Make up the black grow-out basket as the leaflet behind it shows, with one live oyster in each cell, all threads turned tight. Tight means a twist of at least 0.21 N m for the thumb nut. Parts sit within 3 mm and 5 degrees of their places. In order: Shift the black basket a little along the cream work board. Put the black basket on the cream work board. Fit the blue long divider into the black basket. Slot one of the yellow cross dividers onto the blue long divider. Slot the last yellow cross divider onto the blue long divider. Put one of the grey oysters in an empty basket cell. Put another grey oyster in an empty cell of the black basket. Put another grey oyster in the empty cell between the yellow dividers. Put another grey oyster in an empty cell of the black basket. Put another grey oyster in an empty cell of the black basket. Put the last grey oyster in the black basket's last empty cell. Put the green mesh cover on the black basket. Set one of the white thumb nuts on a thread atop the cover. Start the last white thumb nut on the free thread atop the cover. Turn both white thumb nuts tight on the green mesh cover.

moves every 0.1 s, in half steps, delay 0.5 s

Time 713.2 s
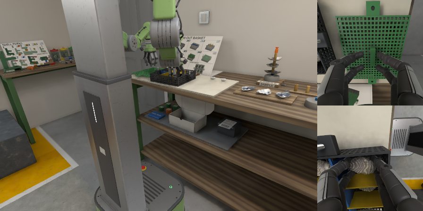C524 R519587546500600500430500429046t519448648i518510656m482515657r482453650e508537471 L479574623500600500430500572030t518523646i518477646m482477646r482523647e449528553

Rr500499499
R500500497t500499500m500501500
Rm500501500r500499499
hold
hold
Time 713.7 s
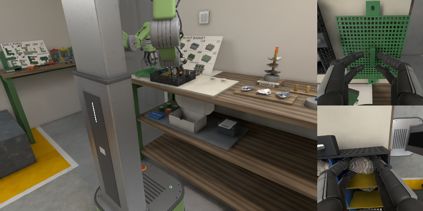C524 R519587546500600500430500429048t519445648i518509656m482515657r482453649e508537471 L479574623500600500430500572030t518523646i518477646m482477646r482523647e449528553

Rm500502500
Rt500501501
Rt500502501i500501500
Rt500502501
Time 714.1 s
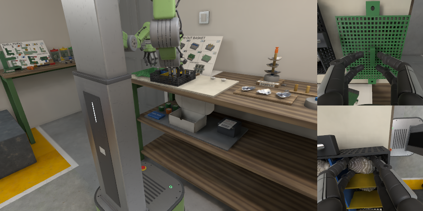C524 R519587546500600500430500429050t519443647i518509655m482513657r482452648e508537471 L479574623500600500430500572030t518523646i518477646m482477646r482523647e449528553

Rt500501501m500504501
R500498497t500501500r500494498
R500488497r500491497
R500474497t500501499m500502500r500490497
R500458500r500488497
R500458500t500499500r500488498
Rt500501500r500497500
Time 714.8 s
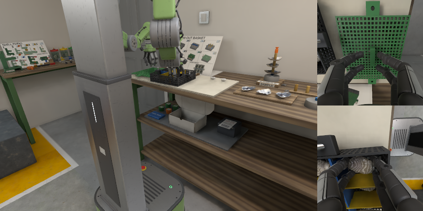C524 R519587546500600500430500429049t519443648i518508655m482511656r482453648e508537471 L479574623500600500430500572030t518523646i518477646m482477646r482523647e449528553

R500494497t499504500r500505502
Rt499506499r500508502
Rr500507502
R500492497t500503499r500504501
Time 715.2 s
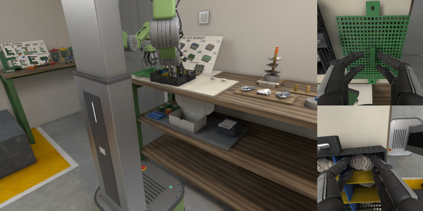C524 R519582546500600500430500429049t519444648i518509655m482511656r482445645e508535471 L479574623500600500430500572030t518523646i518477646m482477646r482523647e449528553

R500482497
R500472497
R500466497
R500468497
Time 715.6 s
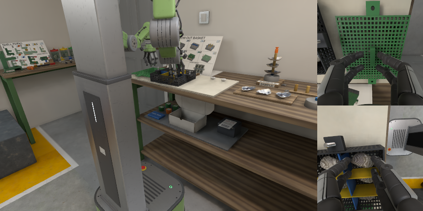C524 R519579546500600500430500429048t519446648i518510655m482509656r482444645e508534472 L479574623500600500430500572030t518523646i518477646m482477646r482523647e449528553

R500476497
R500486497
hold
hold
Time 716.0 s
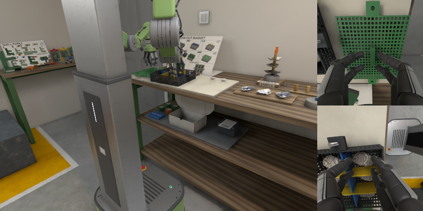C524 R519577546500600500430500429043t519450647i518510655m482509656r482449647e508532472 L479574623500600500430500572030t518523646i518477646m482477646r482523647e449528553

R503486498500502500500 L499510506500498500500
R513472498500506500500 L498526511500494500500
R539476499500516500500e514478510 L498540511
R564486501500524500500e520478511 L499546506
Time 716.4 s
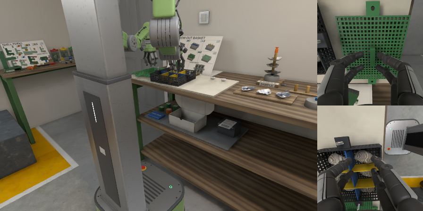C524 R520571546500600500430500429043t519450647i518510655m482509656r482449647e508530473 L479574623500600500430500572030t518523646i518477646m482477646r482523647e449528553

R588494503500534500500e528488519 L500540500e498512497
R604496505500540500500e520496515 L500526497e500512497
R610498503500542500500 L500512497
R613498503500544500500 L500502497
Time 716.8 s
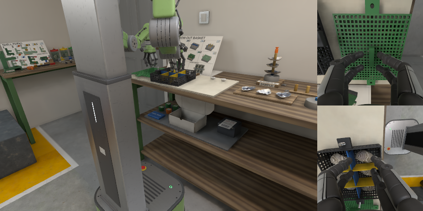C524 R521568546500600500429500430043t519450647i518510655m482509656r482449647e508528473 L478577624500600499429500570030t518523646i518477646m482477646r482523647e449529555

R613498503502544499500
R613500503500544497500
R611498504500542497500
R611498504500542497500
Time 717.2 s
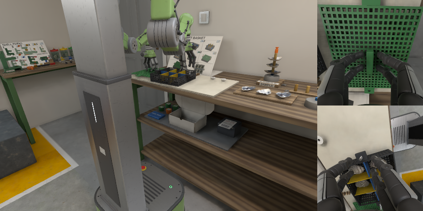C524 R538566547500600500414500449043t519450647i518510655m482509656r482449647e514525477 L478586625500600499428500570030t518523646i518477646m482477646r482523647e449532555

R608498504502542499500
R603498503502540499500
R588498503500534497500
R570500502500528497500
